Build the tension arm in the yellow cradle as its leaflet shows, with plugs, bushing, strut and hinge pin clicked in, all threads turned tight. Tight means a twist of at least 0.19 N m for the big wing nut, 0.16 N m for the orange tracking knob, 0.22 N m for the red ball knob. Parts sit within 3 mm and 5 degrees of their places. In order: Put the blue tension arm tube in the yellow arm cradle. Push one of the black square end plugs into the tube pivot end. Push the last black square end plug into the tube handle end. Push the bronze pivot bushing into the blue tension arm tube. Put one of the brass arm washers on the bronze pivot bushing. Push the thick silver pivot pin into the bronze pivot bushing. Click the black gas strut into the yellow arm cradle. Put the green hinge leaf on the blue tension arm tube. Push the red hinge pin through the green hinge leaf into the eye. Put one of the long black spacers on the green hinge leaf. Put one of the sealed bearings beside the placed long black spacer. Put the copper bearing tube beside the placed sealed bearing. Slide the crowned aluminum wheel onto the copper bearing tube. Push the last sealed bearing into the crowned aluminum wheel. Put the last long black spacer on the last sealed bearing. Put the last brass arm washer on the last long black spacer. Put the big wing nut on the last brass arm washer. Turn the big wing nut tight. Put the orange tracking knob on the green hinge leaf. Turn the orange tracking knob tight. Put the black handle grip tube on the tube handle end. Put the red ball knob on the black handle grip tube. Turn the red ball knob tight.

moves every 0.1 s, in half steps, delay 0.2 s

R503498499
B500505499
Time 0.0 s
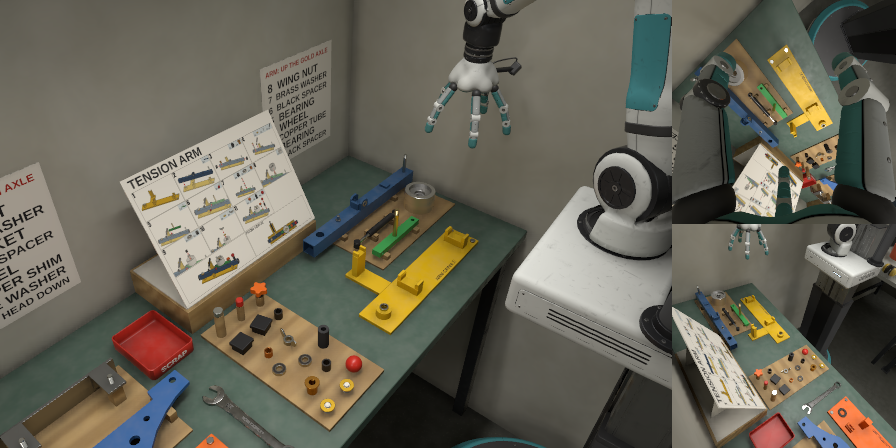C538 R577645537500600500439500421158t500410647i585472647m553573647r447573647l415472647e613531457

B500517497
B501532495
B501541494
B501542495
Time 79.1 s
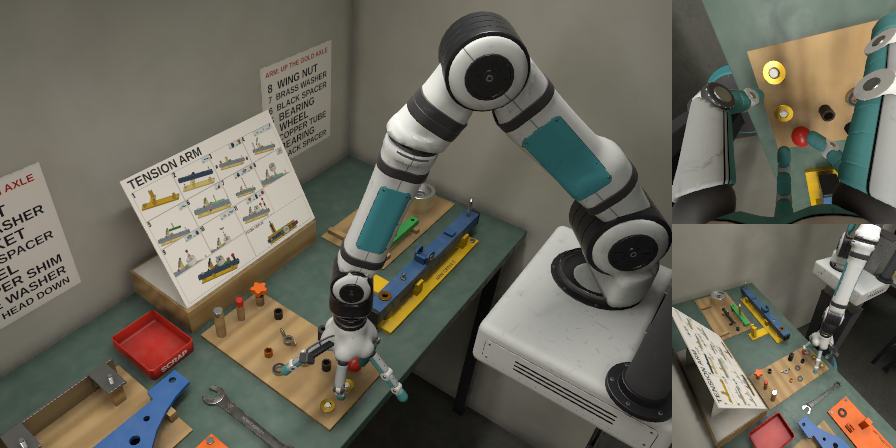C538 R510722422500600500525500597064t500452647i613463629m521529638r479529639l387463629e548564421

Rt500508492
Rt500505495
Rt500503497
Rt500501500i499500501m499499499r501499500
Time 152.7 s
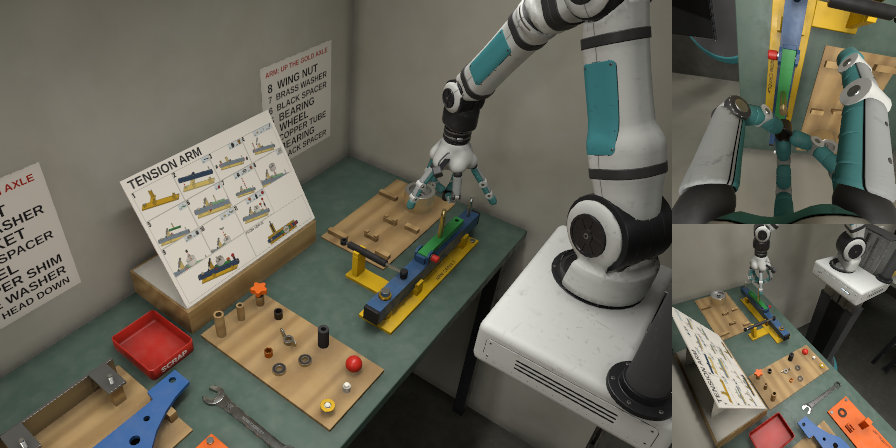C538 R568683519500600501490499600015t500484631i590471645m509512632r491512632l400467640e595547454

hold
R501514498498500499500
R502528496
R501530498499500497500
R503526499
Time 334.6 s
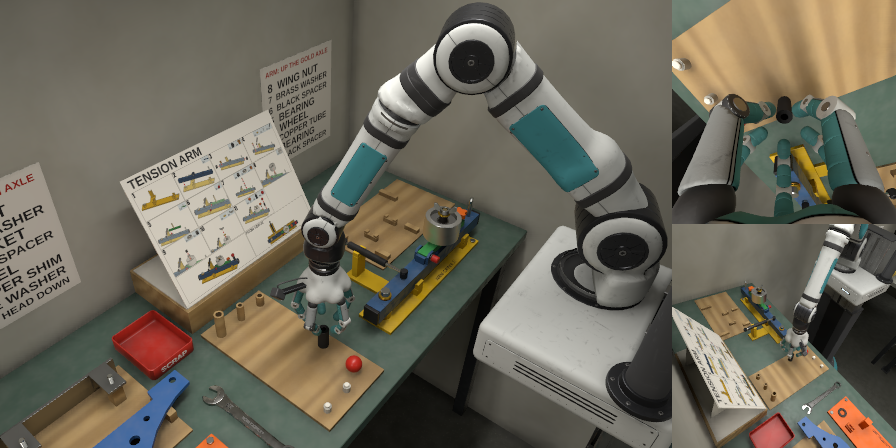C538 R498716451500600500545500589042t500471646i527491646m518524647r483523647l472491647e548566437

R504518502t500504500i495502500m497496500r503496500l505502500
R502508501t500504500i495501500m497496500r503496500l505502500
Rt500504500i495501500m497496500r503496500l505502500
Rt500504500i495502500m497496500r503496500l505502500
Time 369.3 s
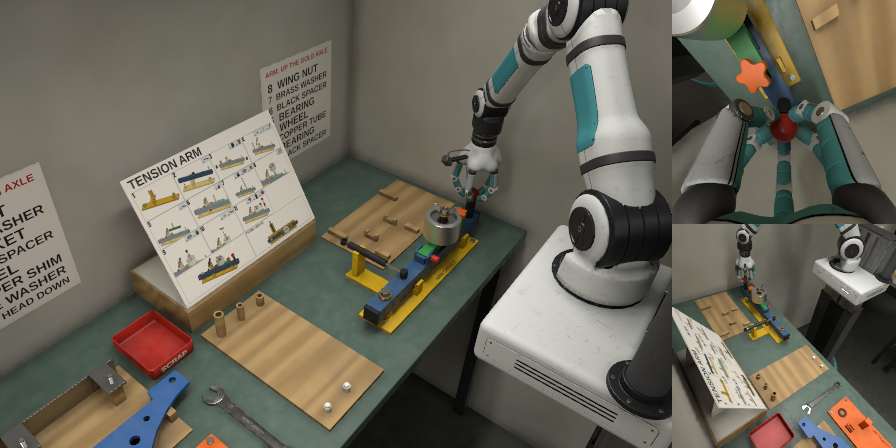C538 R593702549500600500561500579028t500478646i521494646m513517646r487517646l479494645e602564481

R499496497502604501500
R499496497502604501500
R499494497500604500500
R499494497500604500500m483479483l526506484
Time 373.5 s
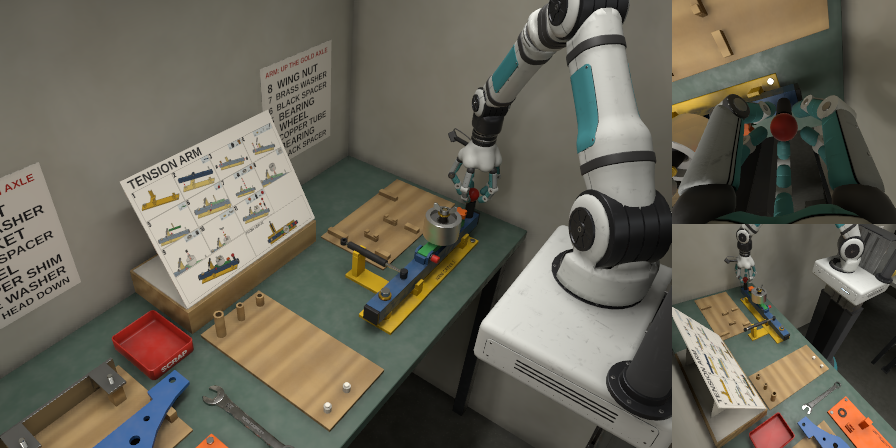C538 R592701549500600500597500477044t500470647i528491646m518524646r482524646l471491647e602564480

R502498496500398500500
R502498496500396500500
R501498498500396500500
R501498498500396500500
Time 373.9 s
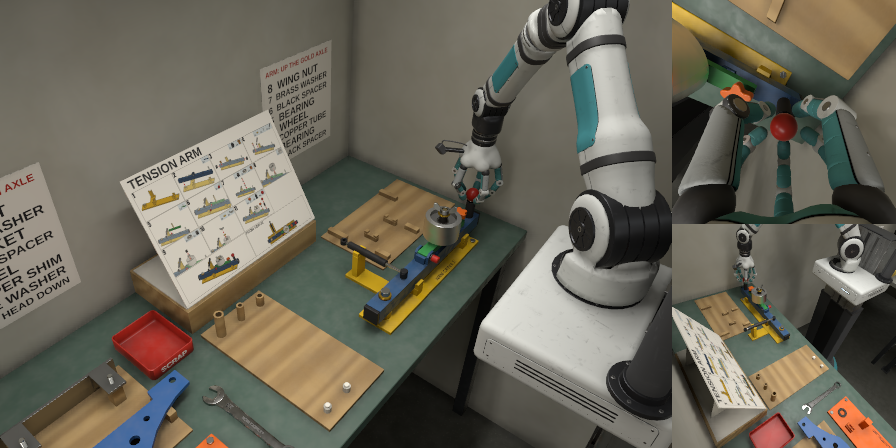C538 R592701549500600500585500553044t500470647i528491646m518524646r482524646l471491647e602564480

R501498498500396500500
R501498498500398500500
R501498498500398500500
R502498496500396500500
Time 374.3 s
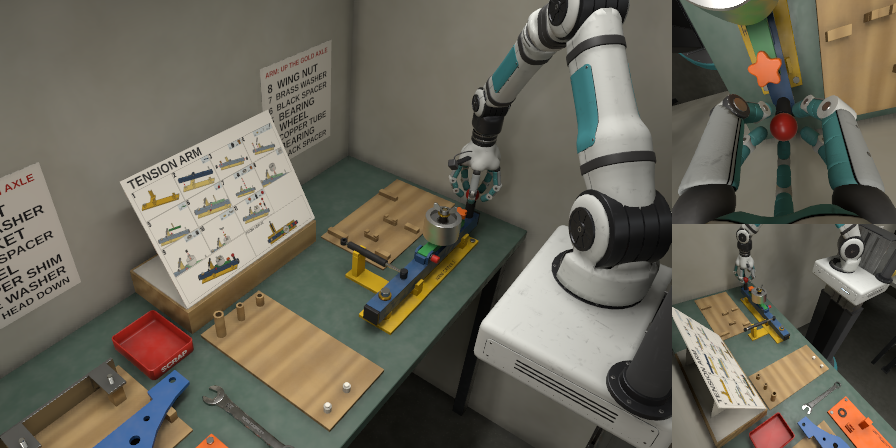C538 R592701549500600500521500598044t500470647i528491646m518524646r482524646l471491647e602564480

R502498496500396500500
R501498498500398500500
R501498498500398500500
R501498498500396500500
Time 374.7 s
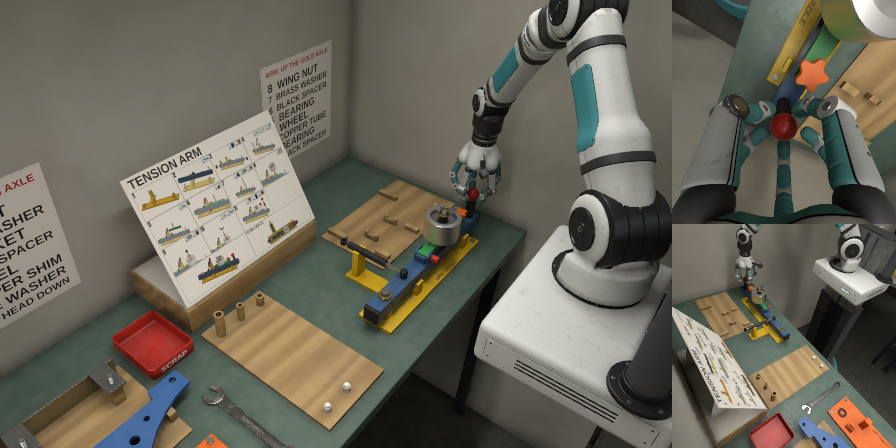C538 R592701549500600500445500584044t500470647i528491646m518524646r482524646l471491647e602564480

R501496498500396500500
R501498498502396501500
R502498496502396501500
R502498496501398498500
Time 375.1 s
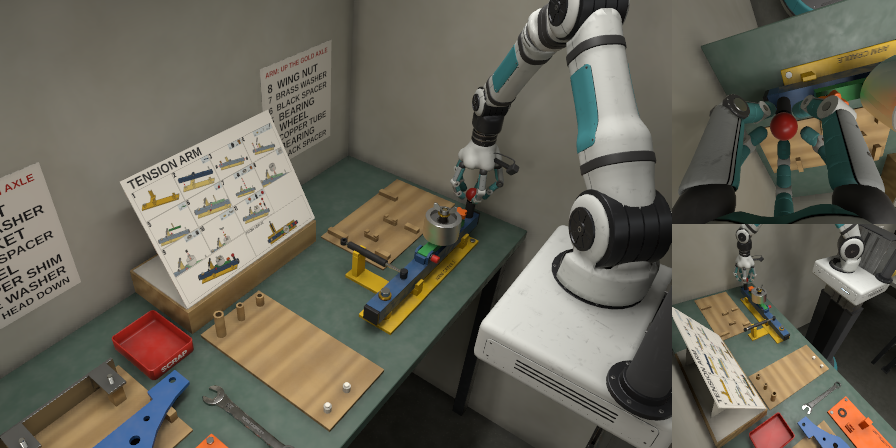C538 R592701549500600500402500519044t500470647i528491646m518524646r482524646l471491647e602564480

R501498498501402498500
R501498498500414500500
R501498498500434500500
R501498498500464500500
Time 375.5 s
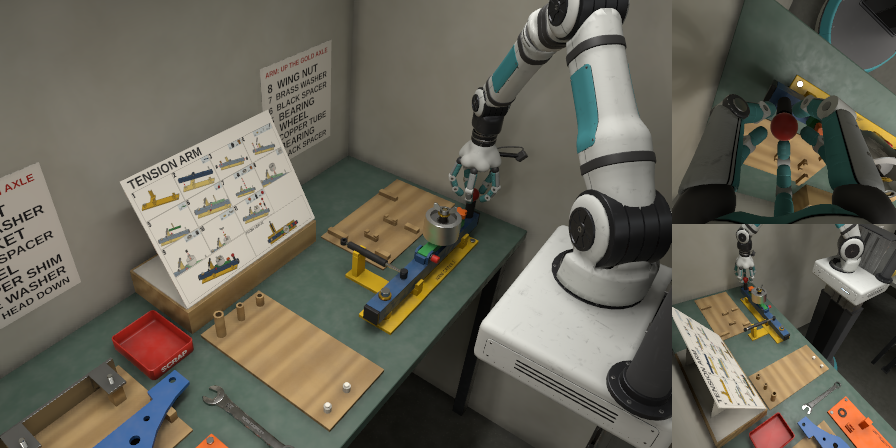C538 R592701549500600500416500446044t500470647i528491646m518524646r482524646l471491647e602564480

hold
hold
hold
hold
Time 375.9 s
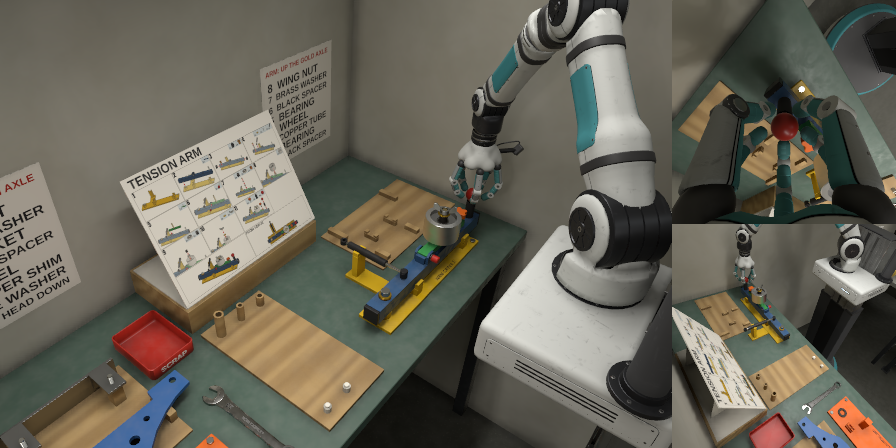C538 R592701549500600500430500428044t500470647i528491646m518524646r482524646l471491647e602564480

R502498496
R502500496
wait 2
Rt500501500l501500500
Rt500504500i497501501m498498501r502498501l504501500
Rt500505500i494502501m496495501r504495501l505502500
Rt500505500i495501500m494492500r503496500l505502500
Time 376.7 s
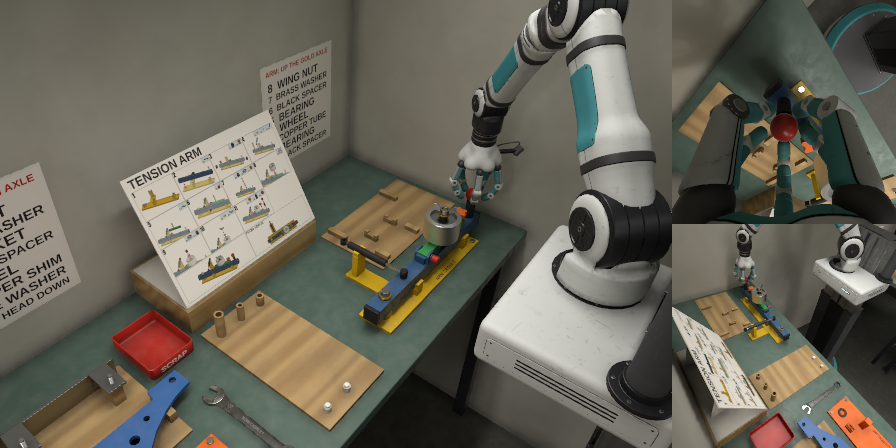C538 R592702549500600500430500429044t500470647i528491646m518524646r482524646l471491647e602564481

Rt500505500i494502500m496495500r504495500l505502500
Rt500505500i495501500m497496500r503495500l505502500
Rt500507496i490503495m494491494r506491495l510503495
Rt500512493i483506490m489484489r511486490l517505490
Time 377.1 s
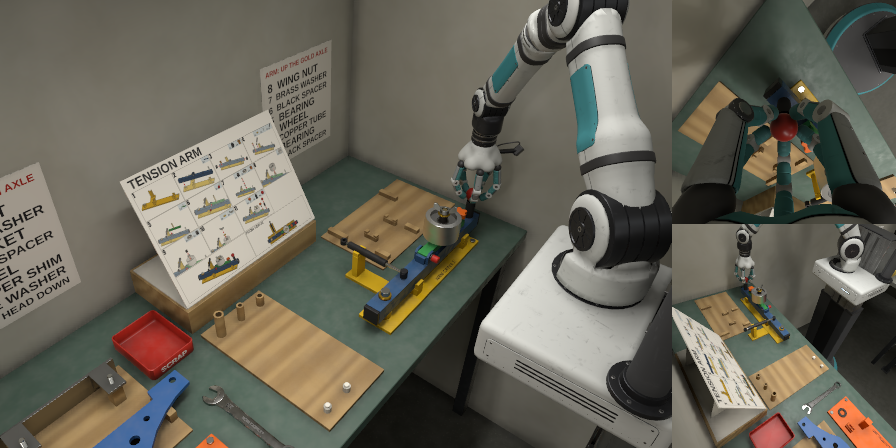C538 R592702549500600500430500429033t500476647i523493647m514519648r486520647l477492647e602564481

Rt500513493i482506489m488483488r511485489l518505489
Rt500513493
Rt500513493i481506489m488483488r512485489l518506489
R501496498502518501500
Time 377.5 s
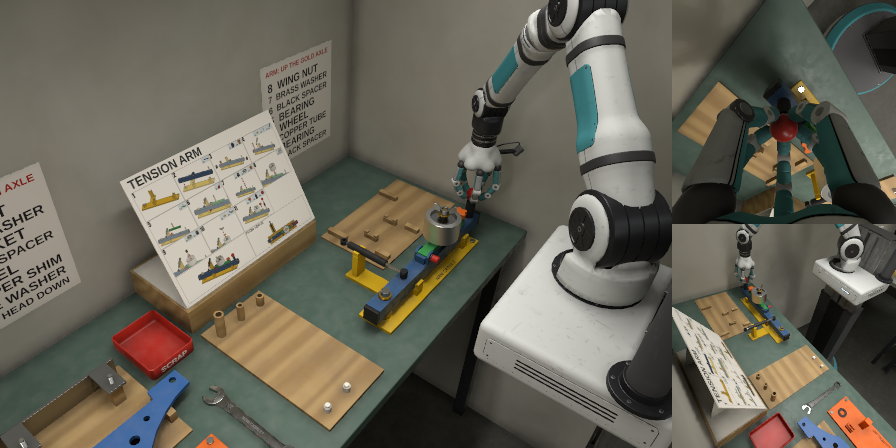C538 R592702549500600500430500429029t500477646i521493646m513518646r487518646l479493646e602564481

R501496498502544501500
R501496498500570500500
R501496498500590500500i481507489l519504490
R501496498500600500500t500514492i480508487m486482487r512483488l520505488
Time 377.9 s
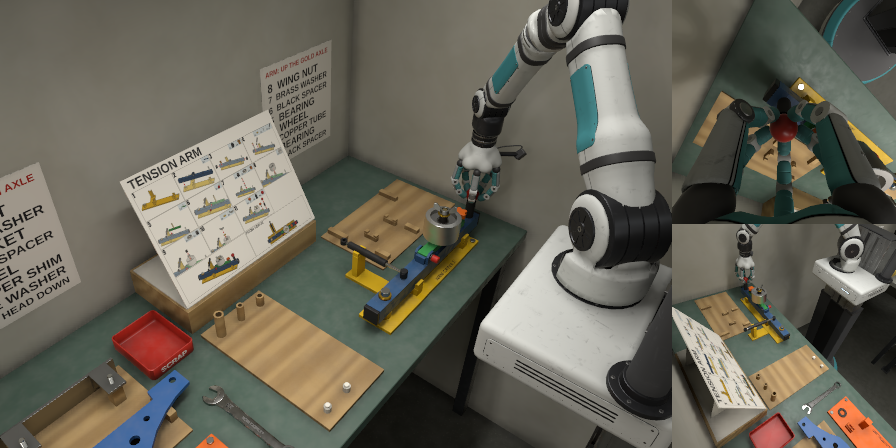C538 R592702549500600500416500447028t500478646i521493646m513518646r487518646l478494646e602564480

R501496498500604500500t500517491i478509485m485480485r513481486l523505486
R501496498500604500500t500519489i474510482m482477482r516478483l526507483
R501496498502604501500
R501496498502604501500t500519489m483477482
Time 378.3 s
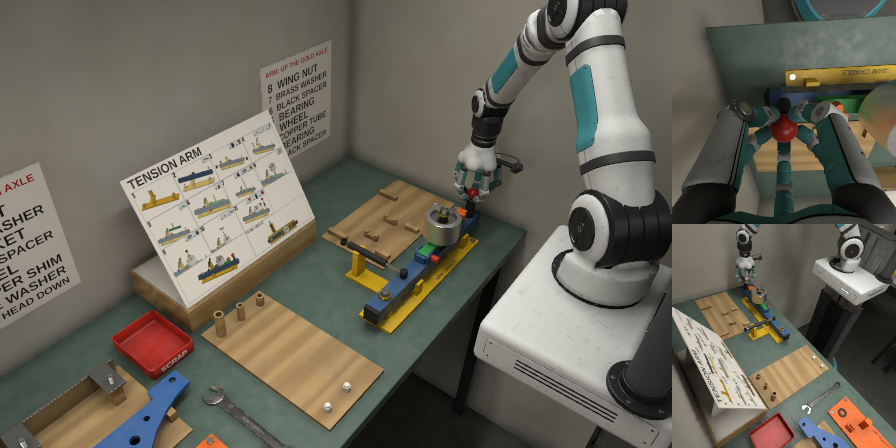C538 R592702549500600500402500520028t500478646i521493646m513518646r487517646l479493646e602564481

R501496498500604500500
R501496498499604502500
R502496496500604500500
R502496496500604500500
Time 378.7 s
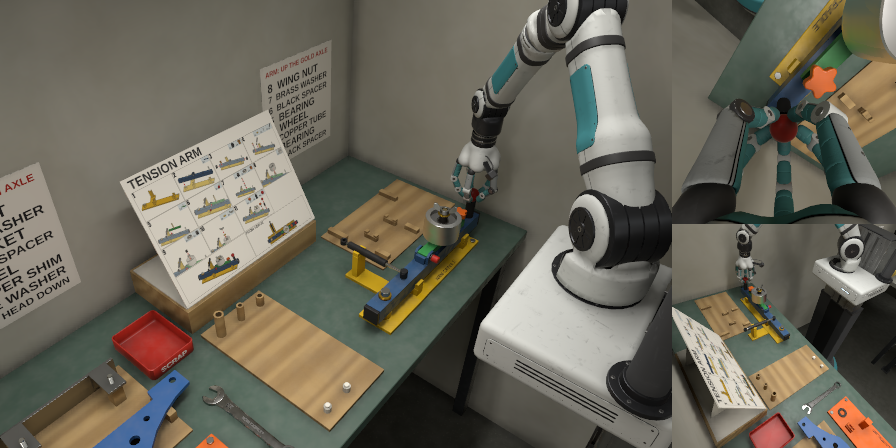C538 R592702549500600500446500584028t500478646i520493646m513518646r487517646l479494646e602564481

R502496496500604500500
R502496496500604500500
R502496496500604500500l526506484
R502496496500604500500
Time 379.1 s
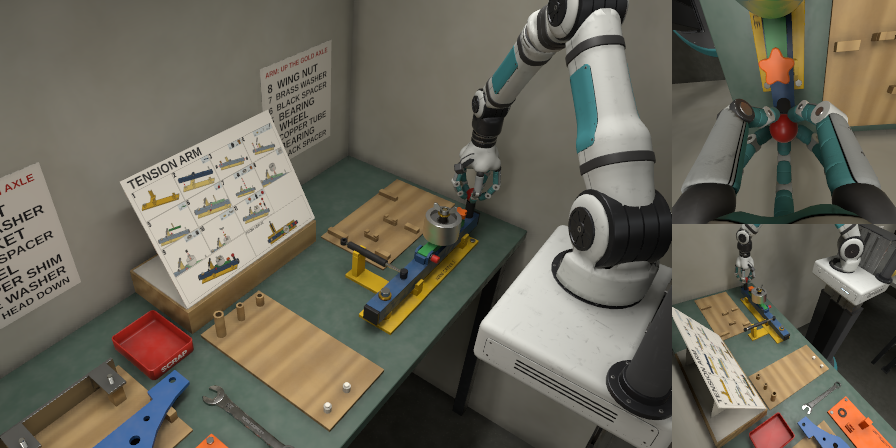C538 R592702549500600500522500597028t500478646i520493646m513518646r487518646l479494646e602564481

R500496496500602500500
R500496496500602500500
R500496496500604500500
R499496497500604500500
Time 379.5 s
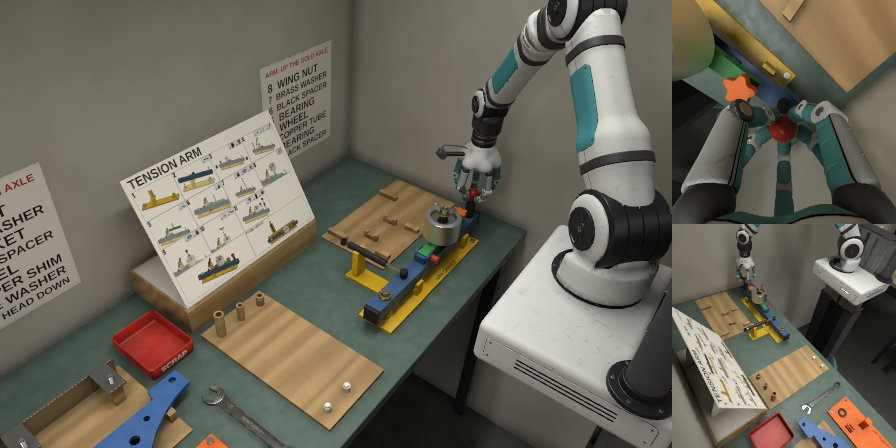C538 R592702549500600500585500553028t500478646i520493646m513518646r487518646l479494646e602564481

R499496497500604500500
R500496496502604501500
R500496496502604501500i475511483l527505484
R501496498500604500500
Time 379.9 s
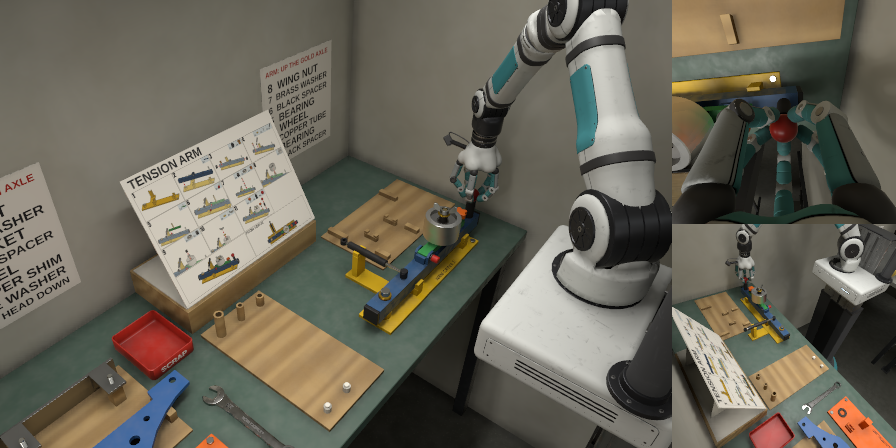C538 R592702549500600500597500476028t500478646i520493646m513518646r487518646l479494646e602564481

R501496498500594500500
R499496497500580500500
R499496497500554500500
R499496497500524500500
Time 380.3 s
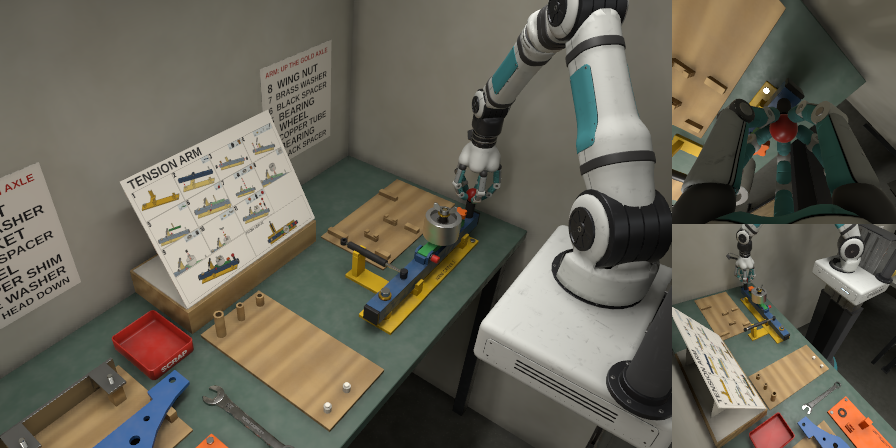C538 R593702549500600500555500417028t500478646i521493646m513518646r487517646l479493646e602564481

Rt500517490i477509485m485479484r514481485l523504486
Rt500514492i481508488m487482487r512484488l520503489
Rt500516491i478509486m485480485r514481486l523504487
Rt500508496i488505494m492489494r507490494l512502494
R501494498t500501500i499500500m500499500r500499500l501500500
Rt500499500i501500500m500501500r500501500l499500500
hold
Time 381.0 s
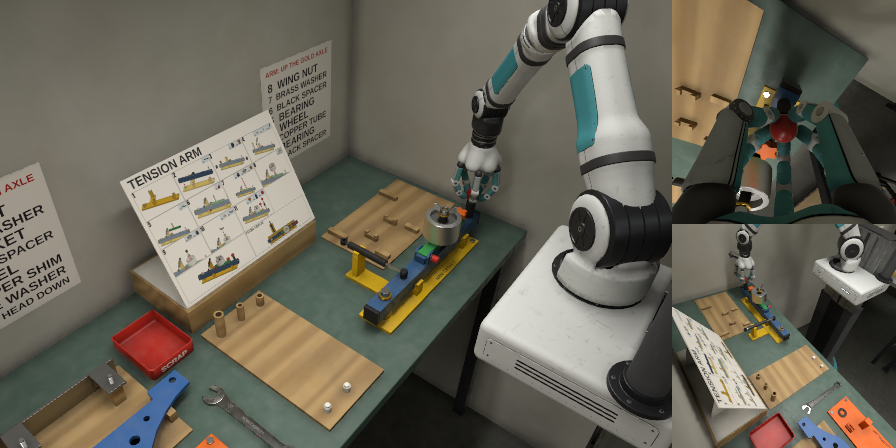C538 R592702549500600500540500408029t500478646i521493646m513518646r487518646l479493646e602564481

Rt500500499i500500499m500500499r500500499l500500499
Rt500499499i500500499m500500499r500500499l500499499
Rt500495499i504498499m503503499r497503499l496498499
Rt500494500i506498500m504505499r496505500l495498500
Rt500496501m503504500
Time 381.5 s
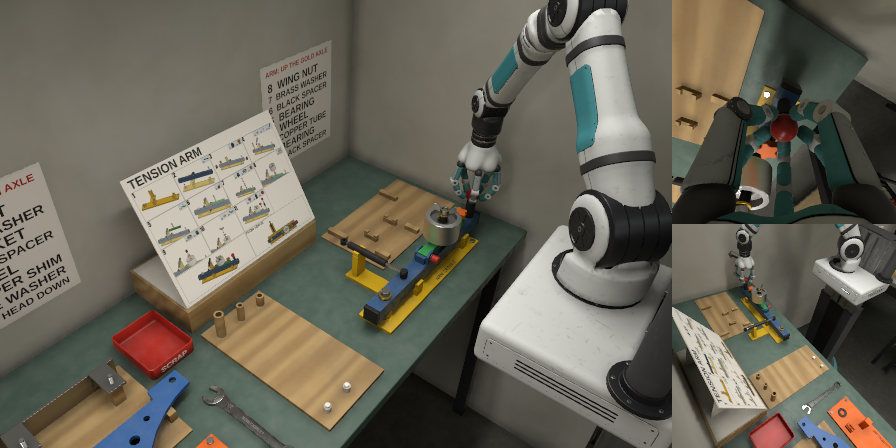C538 R592702549500600500540500408034t500475645i523492646m515520647r486520646l476493646e602564481

Ri503499501l498499501
Rm500500501r500501501
hold
R502498496500484500500
R502498496500458500500
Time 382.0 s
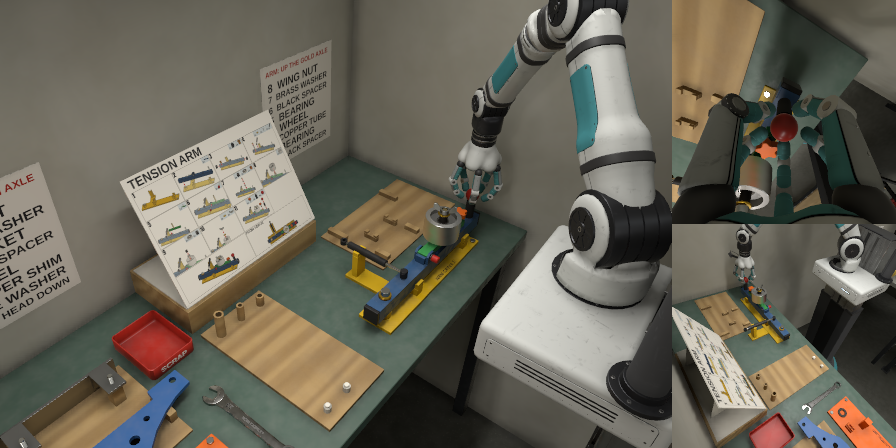C538 R592702549500600500540500408045t500470646i529490646m518525646r482525646l472491646e602564481

R501498498502432501500
R499498497502412501500
R501498498500400500500
R501498498500396500500
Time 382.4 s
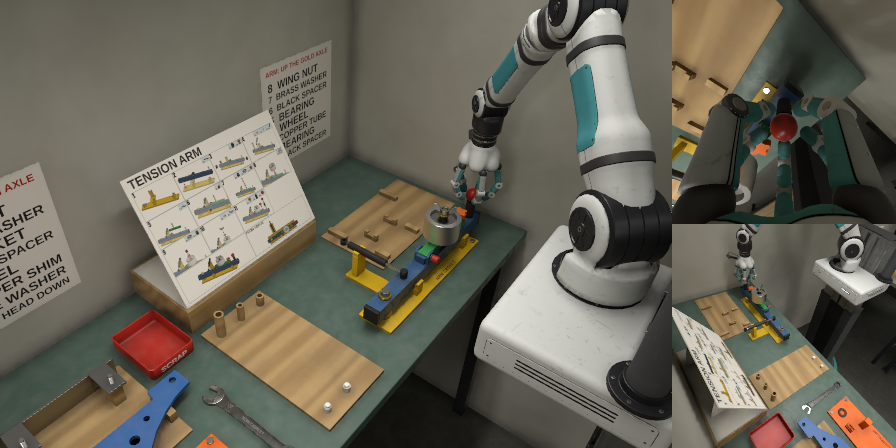C538 R592702549500600500565500424044t500470646i529490647m518524647r482525647l472491646e602564481

R501500498500396500500
R502498496500396500500
R502498496500396500500
R501498498500398500500
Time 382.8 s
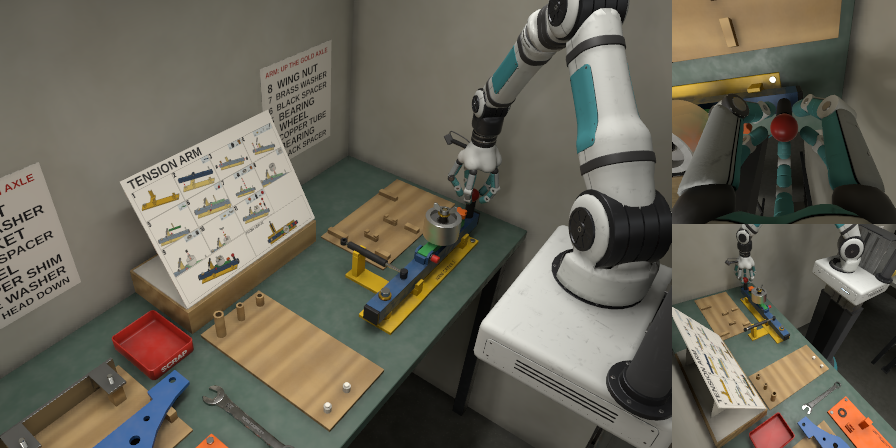C538 R592702549500600500600500492044t500470646i529490647m518524647r482525647l472491646e602564481

R501498498500398500500
R501498498500396500500
R501498498500396500500
R501498498500396500500
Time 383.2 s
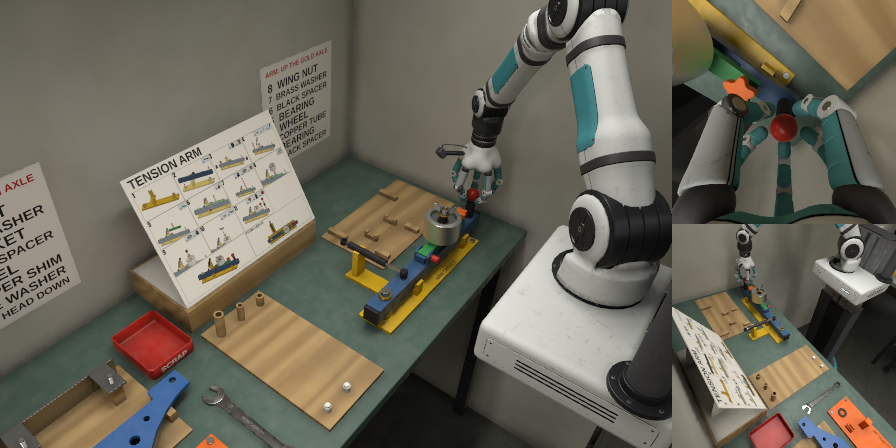C538 R592702549500600500576500566044t500470646i529490647m518524647r482525647l472491646e602564481

R501498498500396500500
R502498496500396500500
R502498496500396500500
R501498498500396500500
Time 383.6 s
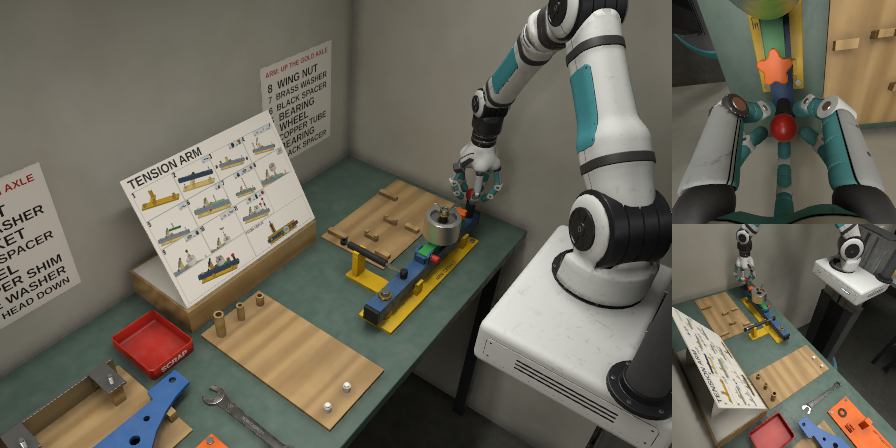C538 R592702549500600500505500600044t500470646i529490647m518524647r482525647l472491646e602564481

R501498498500396500500
R501498498502396501500
R501498498502398501500
R502498496500398500500
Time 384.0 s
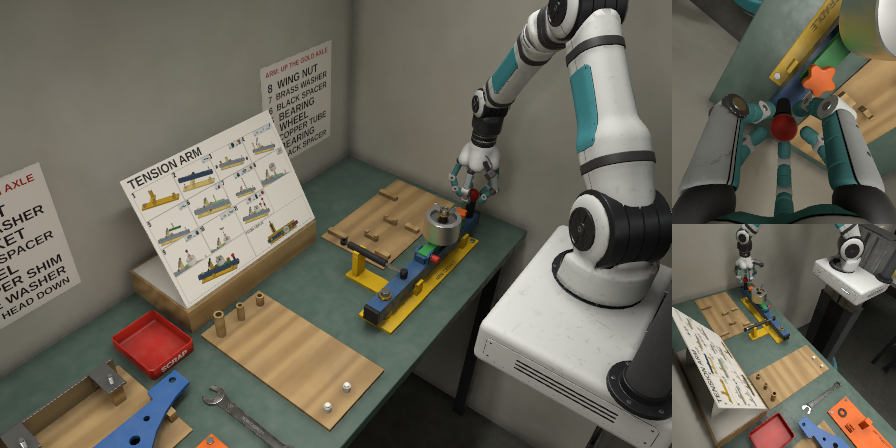C538 R592702549500600500432500573044t500470646i529490647m518524647r482525647l472491646e602564481

R501498498500396500500
R501498498500396500500
R501498498501396498500
R502498496503404499500
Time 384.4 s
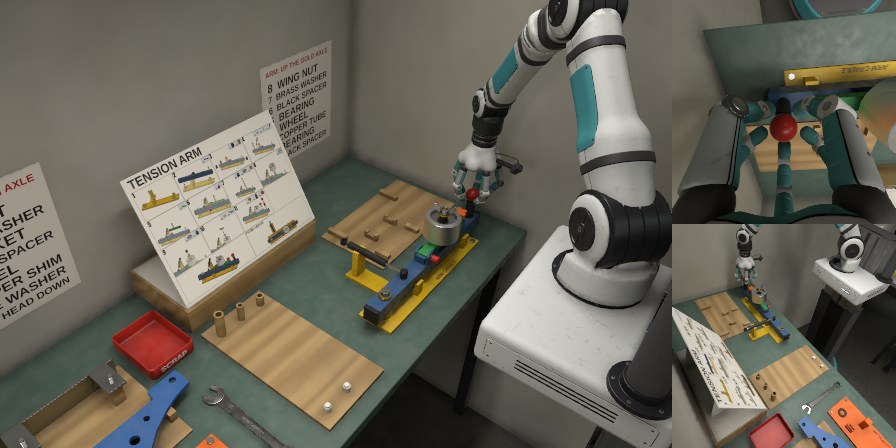C538 R592702549499600500400499503044t500470646i529490647m518524647r482525647l472491646e602564481

R502496496502420501500
R501496498500444500500
R501498498500472500500
hold
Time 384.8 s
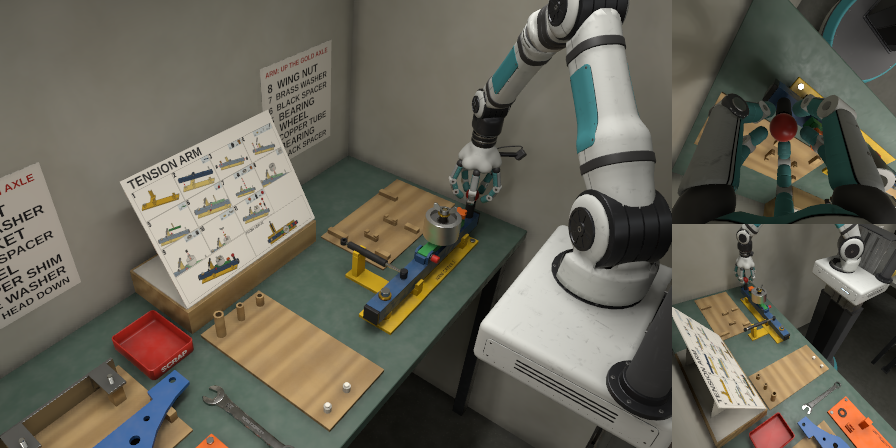C538 R592702549500600500423500437044t500470646i529490647m518524647r482525647l472491646e602564480

hold
Ri499501500m499499500r501498500l501501500
Rt500504500i495502500m497496500r503495500l504502500
Rt500508500i492503500m497496500
Ri495501500m497495500r504495499l504501500
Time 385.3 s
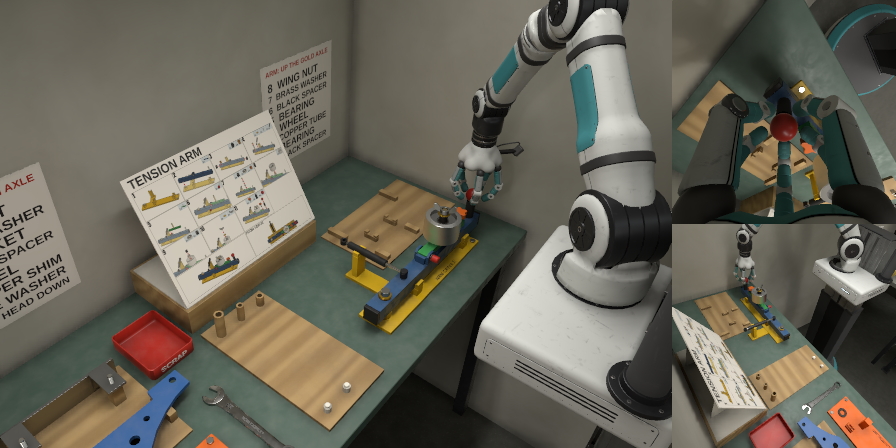C538 R592702549500600500431500428044t500470646i529491647m517524647r483524647l472491646e602564481

Ri495502499m497495499r504495499l505501500
Rt500499500i499500500m497496500
Rt500501499i498500499m499499499r501499499l501500499
Rt500509496i488504494m493491494r506491494l510503494
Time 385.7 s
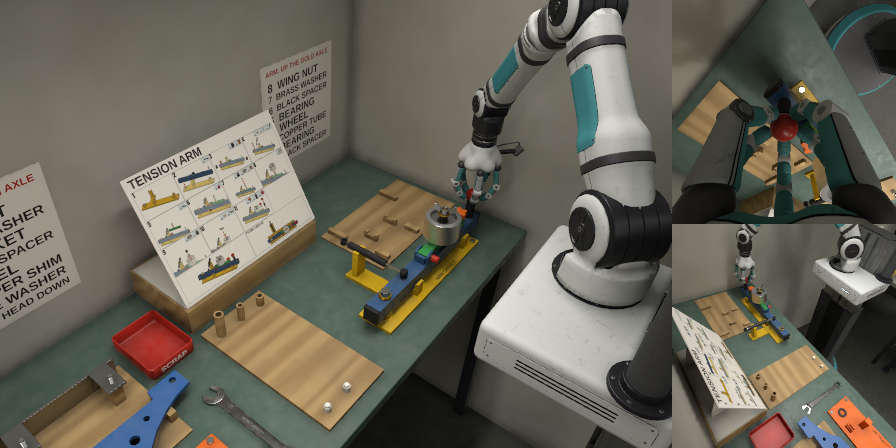C538 R592702549500600500431500428032t500476647i523493647m514519647r486519647l476492647e602564481

Rt500517492i478507487m487482487r513482488l520507488
Rt500522488i471510481m482476481r517476482l527509482
Ri473509482m483476482l527509483
hold
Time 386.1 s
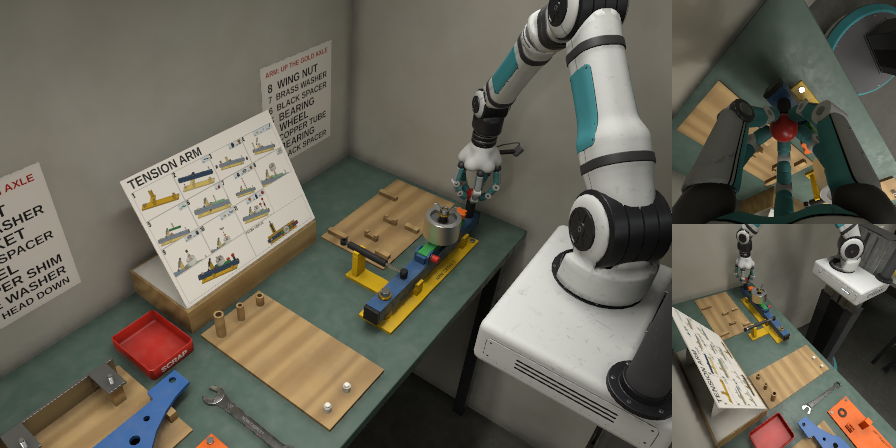C538 R592702549500600500431500428028t500478646i521493646m512518646r487518646l479493645e602564481

R501496498500504500500
R501496498500526500500
R501496498500552500500
R501496498500578500500
R501496498500596500500
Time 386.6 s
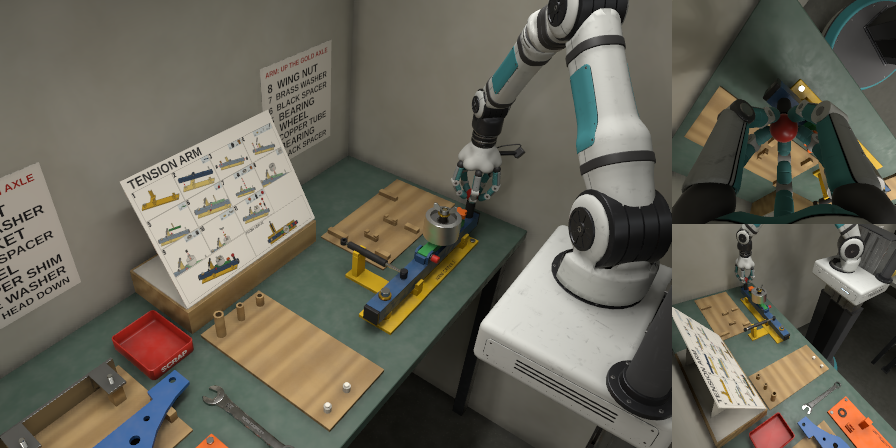C538 R592702549500600500421500438028t500478646i521493646m513518646r488518646l479493645e602564481

R501496498500602500500
R501496498500602500500
R501496498500604500500
R501496498500604500500
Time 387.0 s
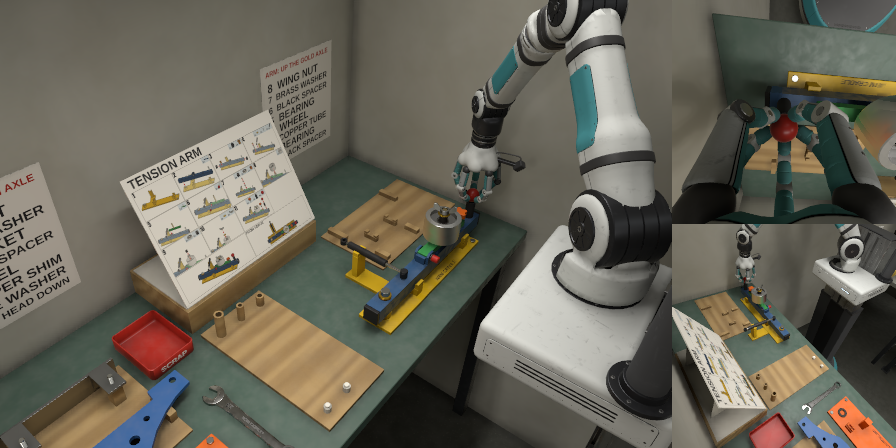C538 R592702549500600500400500505028t500478646i521493646m513518646r488518646l479493645e602564481

R501496498500604500500
R502496496502604501500
R502496496502604501500
R501496498499604502500
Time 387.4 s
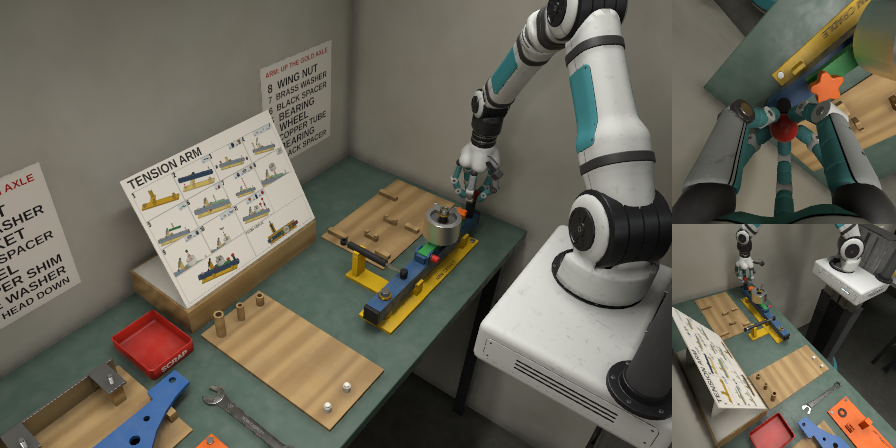C538 R592702549500600500434500575028t500478646i521493646m513518646r488518646l479493645e602564481

R501496498499604502500
R501496498500604500500i474510483m484476482r515476482l526508484
R499496497500602500500
R500496496500602500500
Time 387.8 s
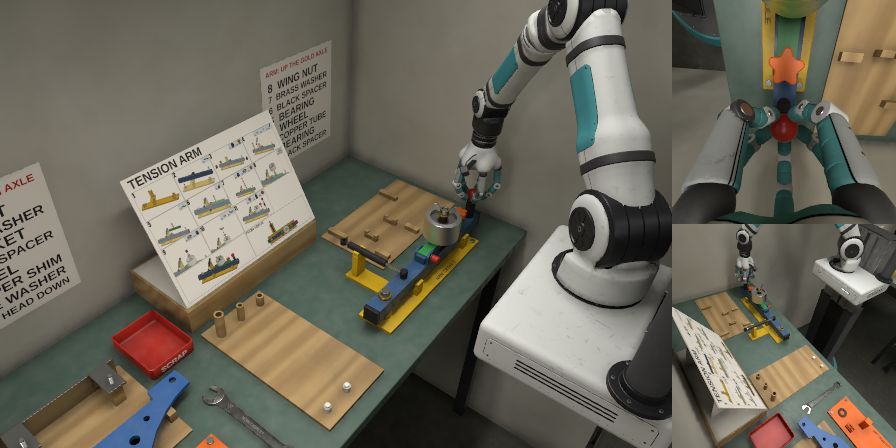C538 R592702549500600500508500600028t500478646i521493646m513518646r488518646l479493645e602564481

R502496496500604500500
R501496498500604500500
R501496498500604500500
R500496496502604501500
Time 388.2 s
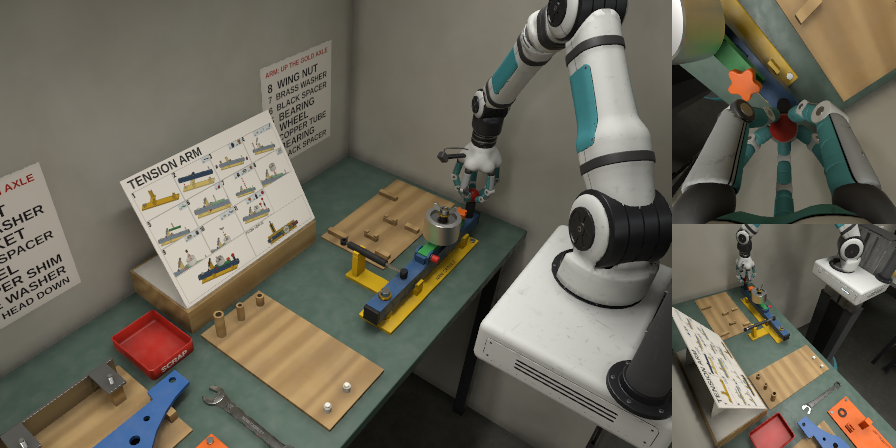C538 R592702549500600500576500565028t500478646i521493646m513518646r488518646l479493645e602564481

R500496496502604501500
R501496498500604500500
R501496498500604500500
R499496497500604500500
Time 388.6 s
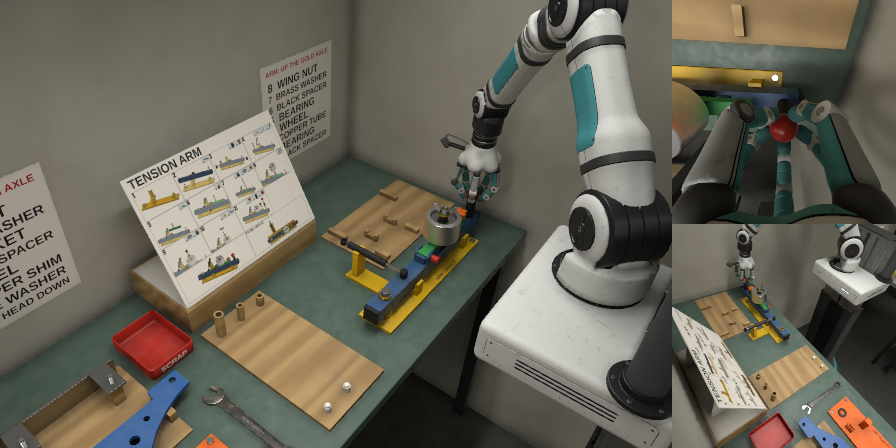C538 R592702549500600500600500490028t500478646i521493646m513518646r488518646l479493645e602564481

R499496497500602500500
R499496497500590500500
R501496498500574500500
R501496498500544500500
